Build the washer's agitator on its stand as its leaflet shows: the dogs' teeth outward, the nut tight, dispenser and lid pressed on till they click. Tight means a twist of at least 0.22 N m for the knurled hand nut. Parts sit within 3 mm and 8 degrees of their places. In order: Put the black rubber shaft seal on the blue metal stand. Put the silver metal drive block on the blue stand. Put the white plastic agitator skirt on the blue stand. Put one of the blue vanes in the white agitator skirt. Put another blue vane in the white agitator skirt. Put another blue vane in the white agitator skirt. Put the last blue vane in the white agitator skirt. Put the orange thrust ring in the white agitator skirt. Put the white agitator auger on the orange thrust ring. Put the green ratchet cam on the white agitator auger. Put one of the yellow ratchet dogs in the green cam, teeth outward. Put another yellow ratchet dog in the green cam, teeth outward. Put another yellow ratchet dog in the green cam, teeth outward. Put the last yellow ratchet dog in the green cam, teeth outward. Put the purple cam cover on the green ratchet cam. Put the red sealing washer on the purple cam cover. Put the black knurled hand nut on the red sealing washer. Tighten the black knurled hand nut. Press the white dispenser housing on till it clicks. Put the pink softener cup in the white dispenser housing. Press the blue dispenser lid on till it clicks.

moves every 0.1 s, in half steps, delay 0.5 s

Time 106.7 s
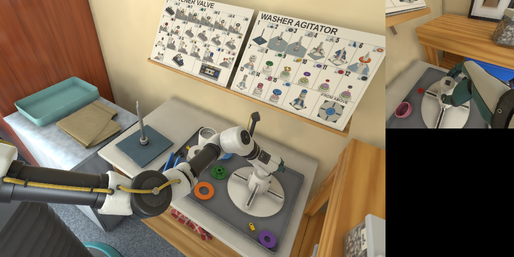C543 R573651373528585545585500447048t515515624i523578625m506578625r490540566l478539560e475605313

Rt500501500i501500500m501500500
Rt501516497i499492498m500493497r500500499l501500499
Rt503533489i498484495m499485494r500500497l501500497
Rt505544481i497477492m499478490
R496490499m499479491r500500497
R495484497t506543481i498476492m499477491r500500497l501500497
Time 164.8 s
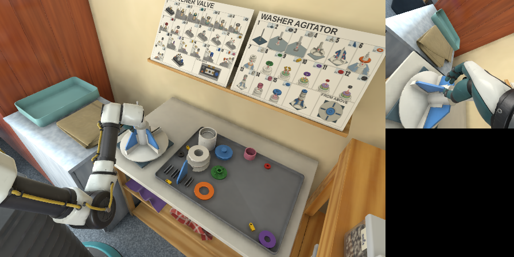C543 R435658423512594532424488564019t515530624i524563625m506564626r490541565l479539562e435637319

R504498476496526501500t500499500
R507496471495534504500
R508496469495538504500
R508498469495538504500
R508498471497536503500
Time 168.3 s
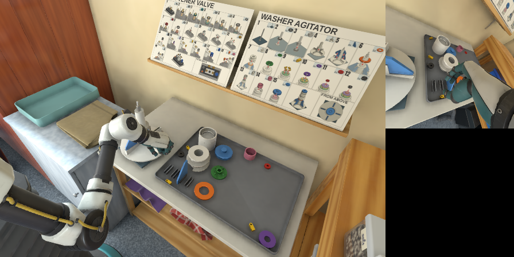C543 R473664394503600503594496535022t515528624i524565625m506565626r490541566l479539560e433640307

R528504494506536500500
R528504494506536500500
R529504494506536500500
R529502494506536498500
R529504492506536498500
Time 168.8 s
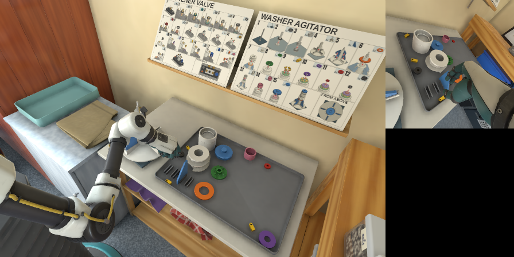C543 R482666392502600507600498501022t515528624i524565625m506565626r490541566l479539560e437638312

R525504493504534499500
R523502494504532499500
R519500495504526499500
R513500496504518499500
R506498498502510499500
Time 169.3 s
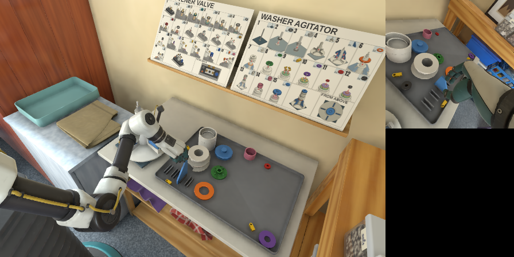C543 R490668391505599512594499467022t515528624i524565625m506565626r490541566l479539560e440635317

hold
R498496499
hold
R498500499
R496518499
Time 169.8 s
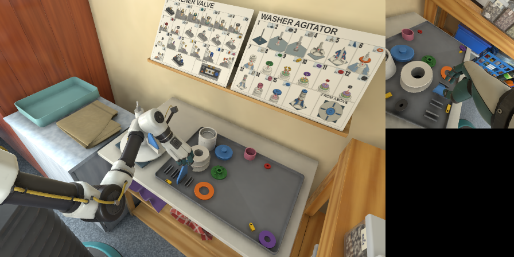C543 R496669390509599514583500445022t515528624i524565625m506565626r490541566l479539560e442633322

R496538499
R496544499
R498540499
R498526499
R498512499
hold
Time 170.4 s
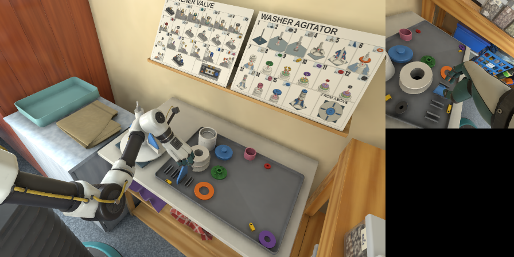C543 R497671390510599514582500442022t515528624i524565625m506565626r490541566l479539560e441633323

R498498499
Rt500504500i500495500m500495500
hold
Rt500504500i500495500m500494500
Rt500504501i500494500m500494500
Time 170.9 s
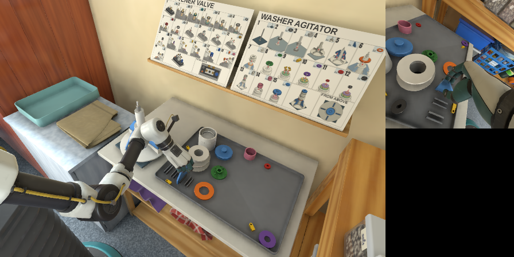C543 R496680390510599514582500443022t515528624i524565625m506565626r490541566l479539560e439634323

Rt500503500i500495500m500494500
Rt500504500i500494500m500494500
Rt500506500i500494500m500494500
Rt500501500m500499499
Rt501507497i499497498m500497497r500500499l500500499
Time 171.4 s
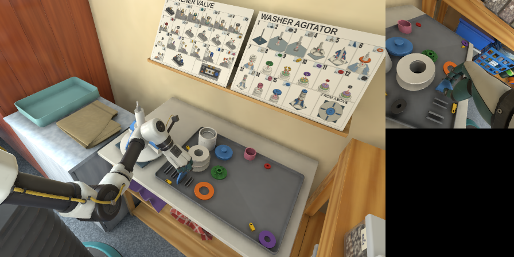C543 R496680390510599514582500443013t515532624i524560626m506560626r490541566l479539560e439634323

Rt502515494i498495497m499494496r500500497l501500497
Rt502520492i498494496m499491495
R498490499i498493497r500500497
R498480499t502517494i498492497m500491496r500500497l501500497
R499470498
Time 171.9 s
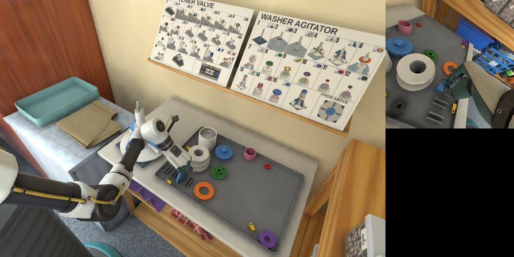C543 R496680390510599514582500443005t515534625i525553626m506554626r490541566l479539560e439634323

R500462500r499500497
R498446501r499500497l500500498
R498434501
R498452499r500501497l500500498
hold
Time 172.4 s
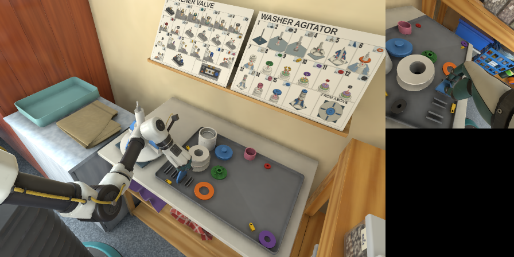C543 R496678390510599514582500443002t515537624i524554625m506554625r491541562l479539556e439634323

hold
Rr500501499l500501499
R498496501500498500500
R494492502500490500500
R493486504499482498500r500501499l500501499
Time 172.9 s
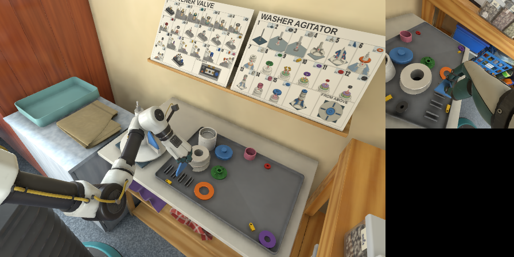C543 R496666390510598514582500443002t515537624i524554625m507554625r490541558l479539553e442632323

R491482507499474498500
R488478510500466500500
R486478510500462500500
R487478512500462500500
R485480513500462500500
R483482515500462500500
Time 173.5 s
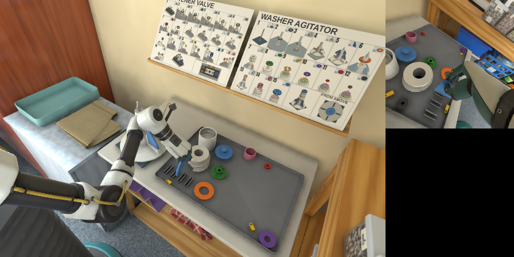C543 R496665390509599515587500450002t515537624i524554625m507554625r490542556l478541551e442633321

R483486515500462500500
R483486515502464499500
R481486516502464499500
R482486517500462500500
R482490517500462500500
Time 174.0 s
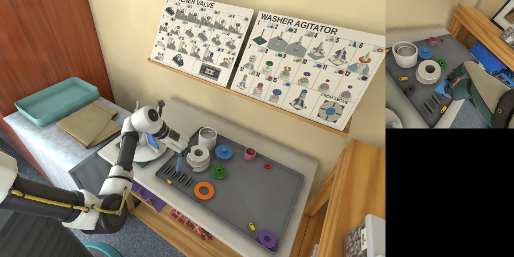C543 R492661394503599516599500483002t515537624i524554625m507554625r490542556l478541551e445633315

R480492518502462499500
R480492518502462499500
R481492516500464500500
R482494517500464500500
R480494518502462499500
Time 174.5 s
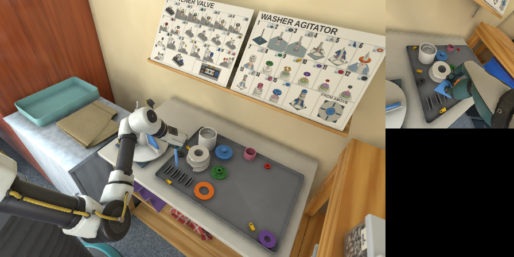C543 R488658398498599516598499518002t515537624i524554625m507554625r490542556l478541551e448632309

R480494518502462499500
R480496518500462500500
R482496517500464500500
R483496515500468500500
R487496512500476500500
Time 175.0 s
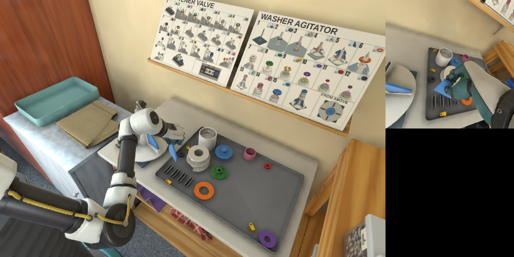C543 R483657403493599515586499550002t515537624i524554625m507554625r490542556l478541551e452630306

R490496509502482501500
R493496504
R496496501500496500500
hold
hold
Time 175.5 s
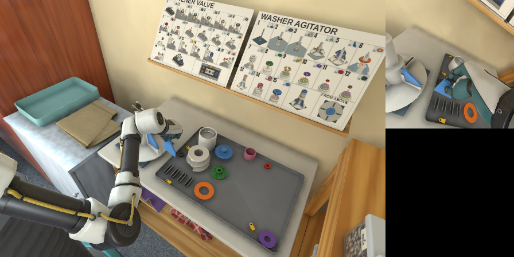C543 R478657407488599512566499575002t515537624i524554625m507554625r490542556l478541551e456627305

hold
B507501500
B518503501
B529506501
B535507502
B536507502
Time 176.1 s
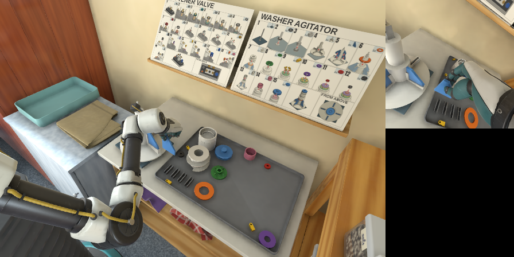C543 R478656408487599511560499580002t515537624i524554625m507554625r490542556l478541551e457626305

B532506501
B522505501
B510502501
hold
hold
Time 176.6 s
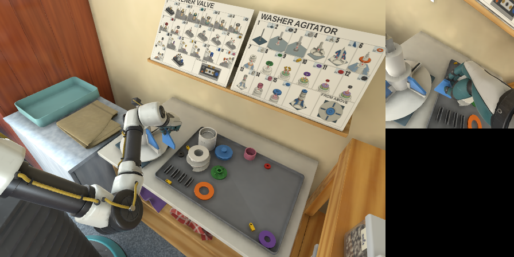C543 R476656420487599511560499580002t515537624i524554625m507554625r490542556l478541551e455627317

hold
hold
hold
hold
hold
